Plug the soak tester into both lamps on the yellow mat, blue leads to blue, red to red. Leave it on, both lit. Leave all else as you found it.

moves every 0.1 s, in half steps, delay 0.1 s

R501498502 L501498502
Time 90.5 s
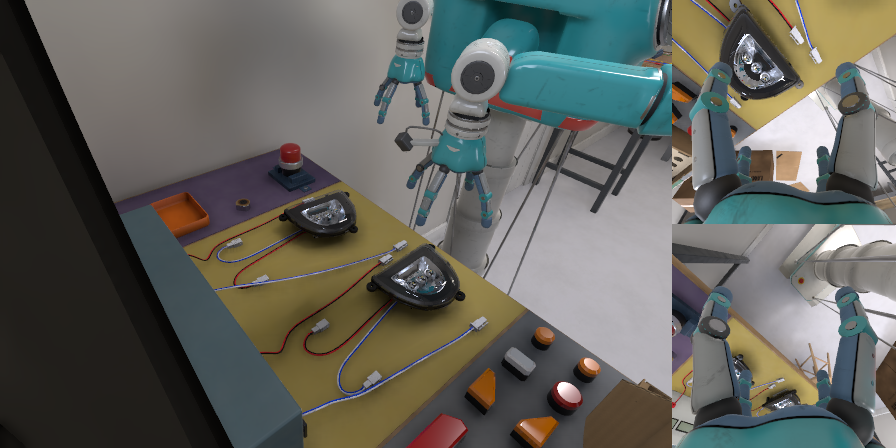C539 R542590468500600500571500430126t500427623i572500623m500572623r428500623e510474485 L552593379500600500428500570126t500573623i573500623m500427623r427500623e621539358

R504492502e582456464 L501492502
R501478502e602432458 L501476502e500472500
R502458499e551442484 L506458501e499450498
R501452502e498456504 L501452502e500444497
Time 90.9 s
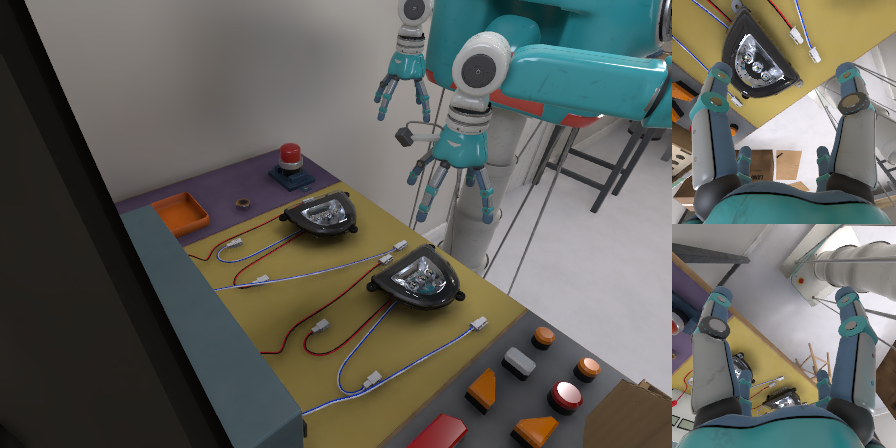C539 R542586468499600500571501430126t500427623i572500623m500572623r428500623e524464480 L552588378500600500428500570126t500573623i573500623m500427623r427500623e621534358

R495454504e488460507 L495454504e500448500
R498464501e484470500 L500464500e500456500
R504478499e487486497 L504480499e500472500
hold
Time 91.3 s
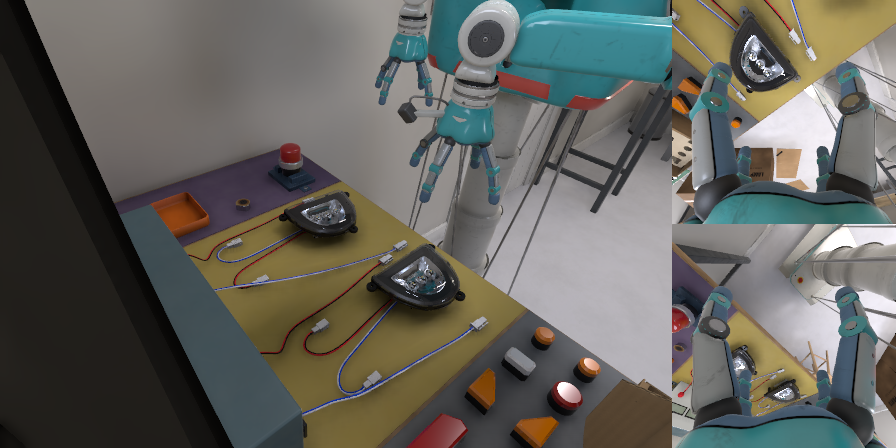C539 R542579468500600500571500430126t500427623i572500623m500572623r428500623e521457481 L552581378500600500428500570126t500573623i573500623m500427623r427500623e621524358

hold
hold
hold
hold
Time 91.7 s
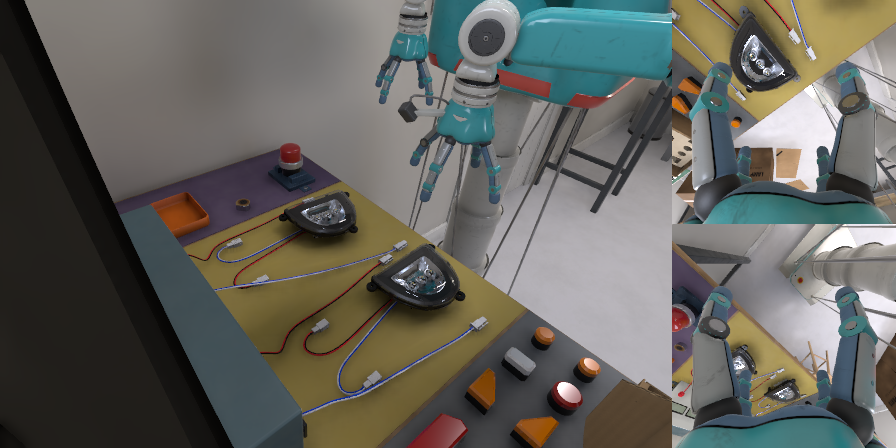C539 R542579468500600500571500430126t500427623i572500623m500572623r428500623e521458481 L552581379501600500428500570126t500573623i573500623m500427623r427500623e621524358

B501500504
B505500514
B509500528
L503498497 B513501542
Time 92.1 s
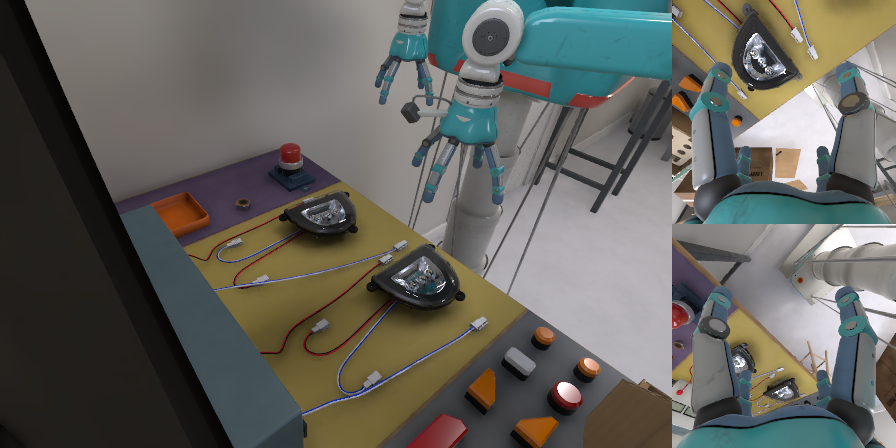C539 R541579465500600500574500432126t500427623i572500623m500572623r428500623e519458476 L554581376500600500426500567126t500573623i573500623m500427623r427500623e624524357

R500498497 B517502551
R500498497 B520504559
L500498497 B522506562
R502498499 L502498499 B524508562
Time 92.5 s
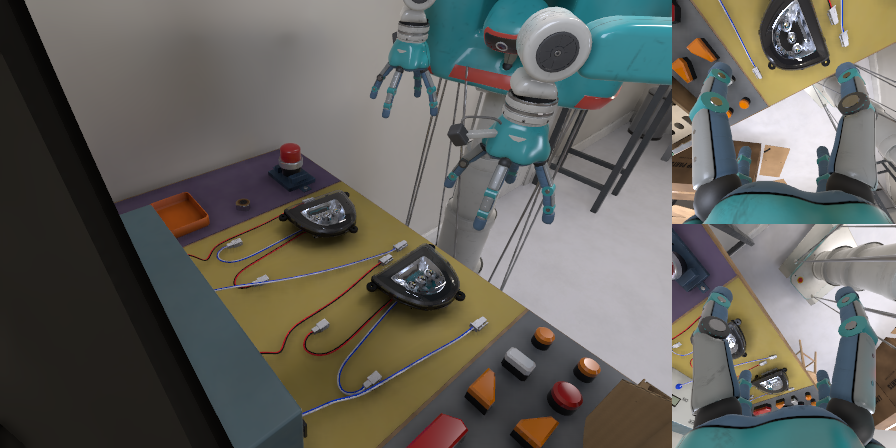C539 R539579445500600500586500449126t500427623i572500623m500572623r428500623e516458452 L571581360501600500414500550126t500573623i573500623m500427623r427500623e642524357

B525510555
B525512553
B525514551
B525516545
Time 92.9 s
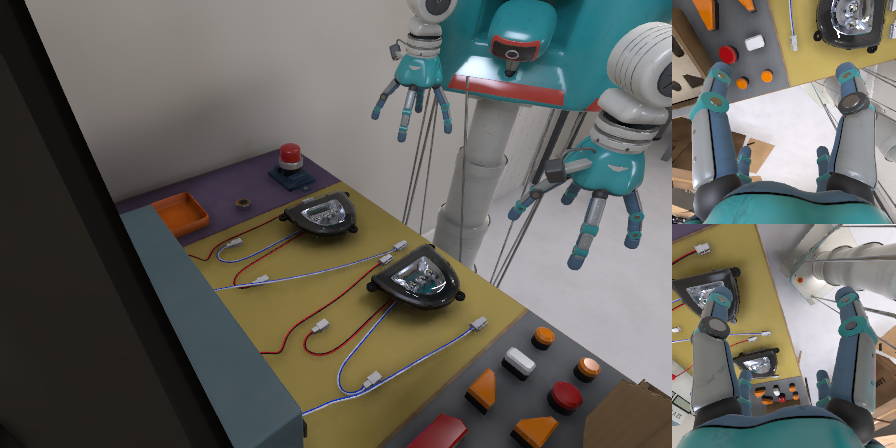C539 R541579422500600500595500469126t500427623i572500623m500572623r428500623e517458424 L591581347500600500404500529126t500573623i573500623m500427623r427500623e662524360

B523518538
B521520531
B517521521
B513523508
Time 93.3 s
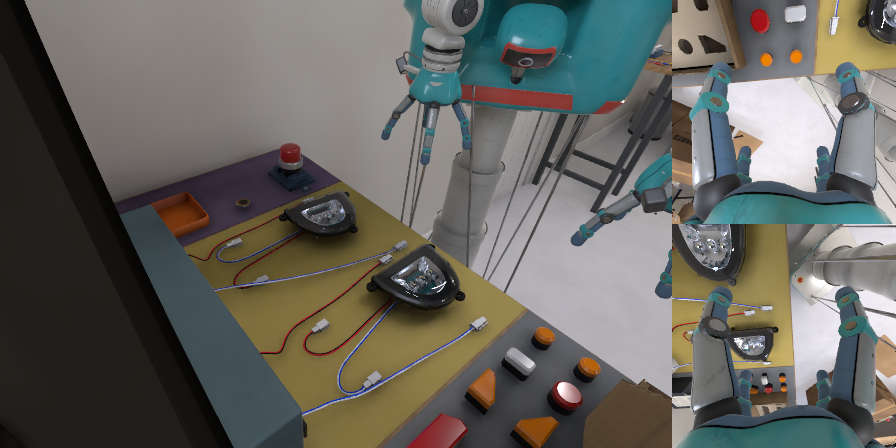C539 R546579405500600500599500485126t500427623i572500623m500572623r428500623e521458403 L606581339500600500401500514126t500573623i573500623m500427623r427500623e674524363

L500496503 B509524495
R499496506 B505525482
L497496505 B505525474
B510524471
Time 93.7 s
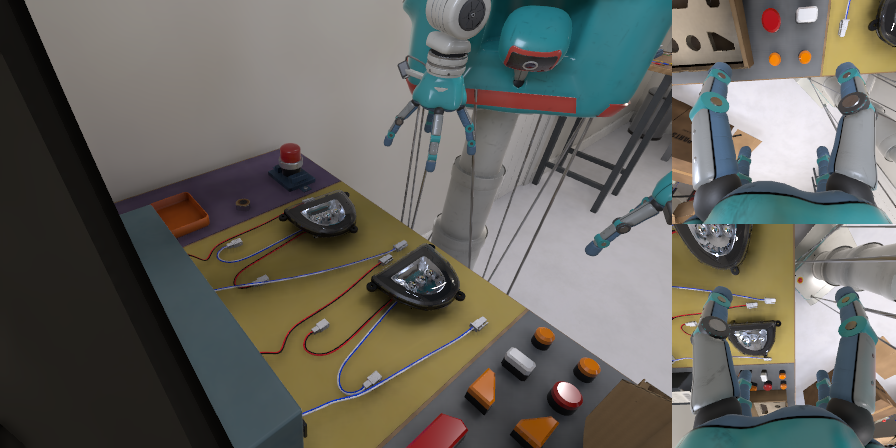C539 R545579404500600500599500484126t500427623i572500623m500572623r428500623e521457401 L605581337500600500401500514126t500573623i573500623m500427623r427500623e673524360

B516523456
R501500494 B521522433
L495498497 B525520414
L494496502 B528518405
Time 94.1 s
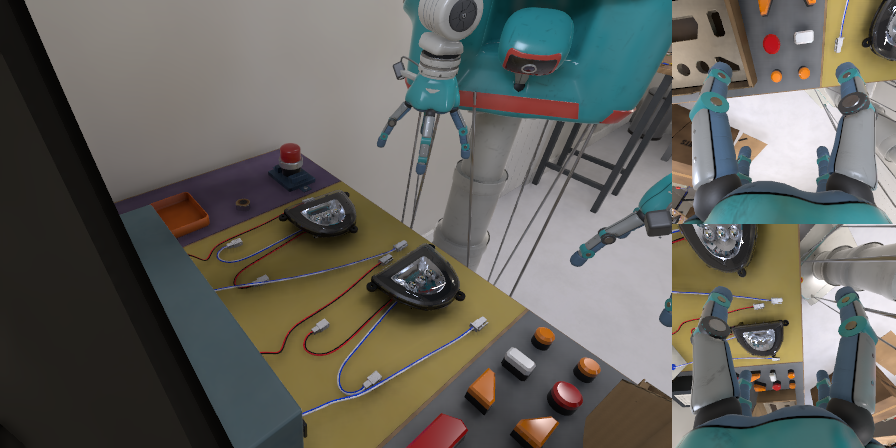C539 R539579400500600500597500475126t500427623i572500623m500572623r428500623e515458400 L593581327500600500403500524126t500573623i573500623m500427623r427500623e662524344

B530514401
R500498500 B532511398
L499500498 B533509396
L496498501 B533506399
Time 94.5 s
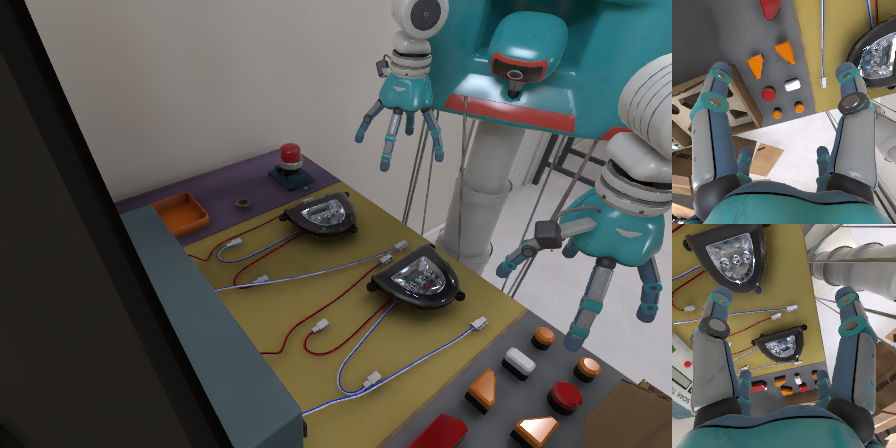C539 R528579401500600500589500455126t500427623i572500623m500572623r428500623e504458406 L565581318500600500410500544126t500573623i573500623m500427623r427500623e636524320

B531504407
R501496502 B528501418
B523498434
L501498502 B518496453
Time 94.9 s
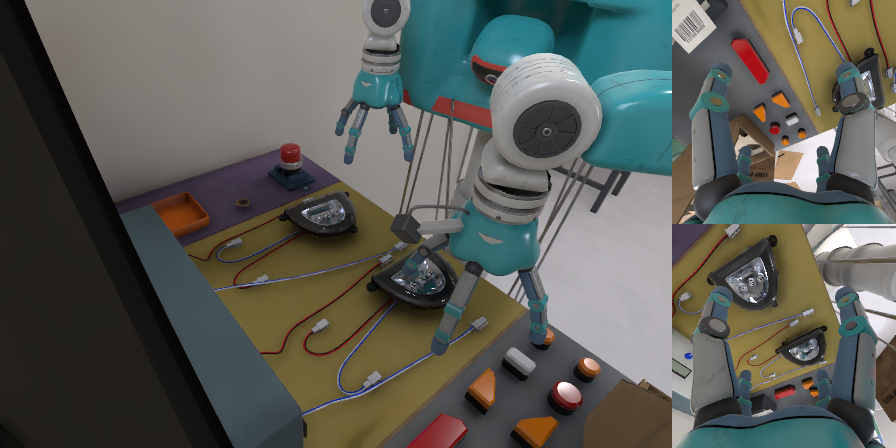C539 R518579405500600500577500437126t500427623i572500623m500572623r428500623e496458415 L536581316501600500422500562126t500573623i573500623m500427623r427500623e607524302

B513494476
R503498500 L506496501 B507493494
L508496501
R505496503
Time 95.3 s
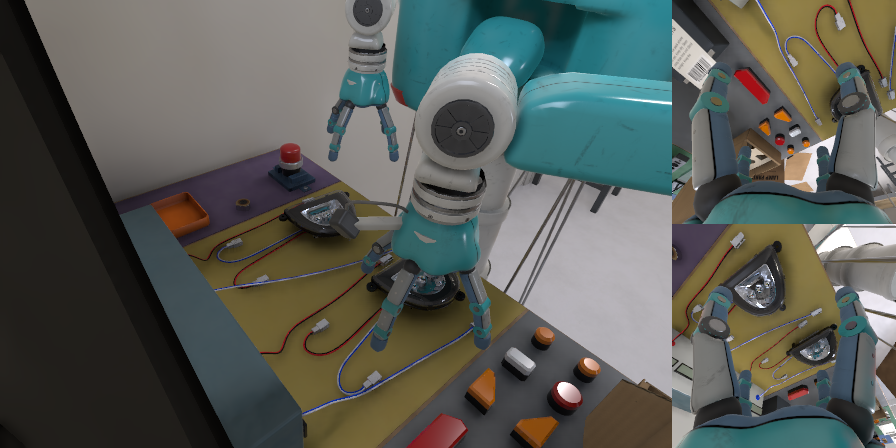C539 R516579405500600500574500433126t500427623i572500623m500572623r428500623e494458416 L530581315501600500425500566126t500573623i573500623m500427623r427500623e599524298

hold
hold
hold
hold
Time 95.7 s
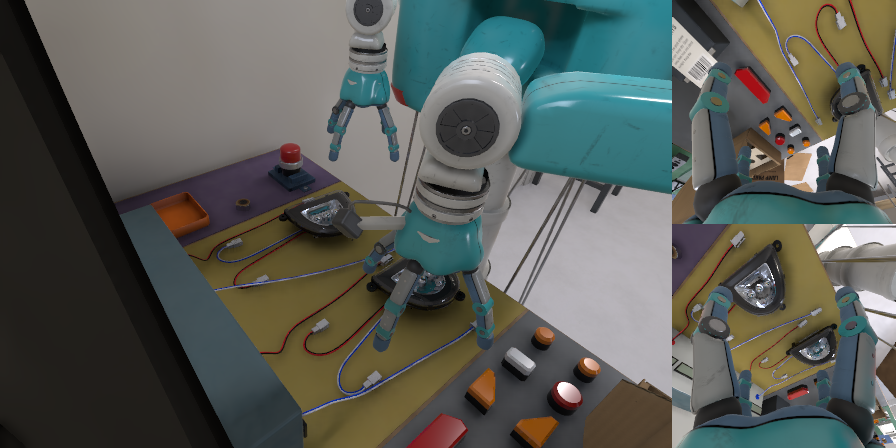C539 R515579404500600500574500433126t500427623i572500623m500572623r428500623e494458416 L530582315501600500425500566126t500573623i573500623m500427623r427500623e600524298

hold
hold
hold
B500500500
